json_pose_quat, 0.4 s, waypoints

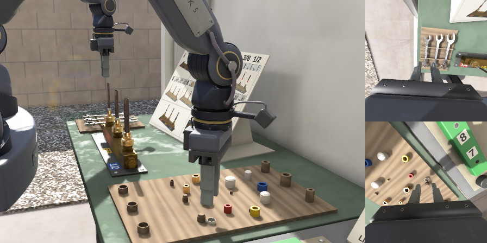R 454 -286 842, -1 0 -100, -62 -78 0, 28. L 409 491 950, 0 0 -100, 0 -100 0, 24. Base. Camera 195 -843 1131, 34 91 -26, 94 -35 1
{"right": {"position": [0.454, -0.286, 0.842], "rotation": [0.000, -0.944, 0.329, 0.003], "gripper": 0.028}, "left": {"position": [0.409, 0.491, 0.950], "rotation": [0.001, 1.000, -0.001, -0.002], "gripper": 0.024}, "base": [0.000, 0.000, 0.000]}

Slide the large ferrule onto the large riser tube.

{"right": {"position": [0.455, -0.291, 0.827], "rotation": [0.000, -0.942, 0.336, -0.001]}, "left": {"position": [0.409, 0.492, 0.950]}}
